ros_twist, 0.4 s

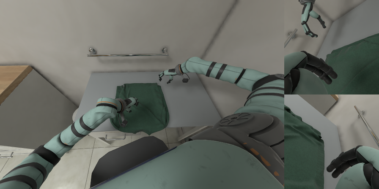R 454 -350 351, 8 8 -99, 71 70 11, 40, tips 13 13 104, 18 66 105, 3 65 105. L 340 -85 343, 8 -12 -99, -48 86 -14, 35, tips 13 -15 104, 18 -63 106, 3 -63 105. Base. Head -22 52. Camera 91 -30 828, 53 -23 -82, -37 -93 2

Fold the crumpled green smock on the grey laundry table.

right_twist: {linear: {x: 0.054, y: -0.018, z: -0.007}, angular: {x: -0.07, y: 0.07, z: 0.15}}
right_gripper: {position: 0.040}
right_thumb: {thumb_x: 0.000, thumb_y: 0.000, thumb_z: 0.000}
right_index: {index_x: 0.000, index_y: 0.000, index_z: 0.000}
right_middle: {middle_x: 0.000, middle_y: 0.000, middle_z: 0.000}
left_twist: {linear: {x: -0.074, y: -0.168, z: 0.001}, angular: {x: 0.12, y: 0.05, z: -0.27}}
left_gripper: {position: 0.035}
left_thumb: {thumb_x: 0.000, thumb_y: 0.000, thumb_z: 0.000}
left_index: {index_x: 0.000, index_y: 0.000, index_z: 0.000}
left_middle: {middle_x: 0.000, middle_y: 0.000, middle_z: 0.000}
cmd_vel: {linear: {x: 0.000, y: 0.000}, angular: {z: 0.000}}
head: {pan: 0.00, tilt: 0.00}
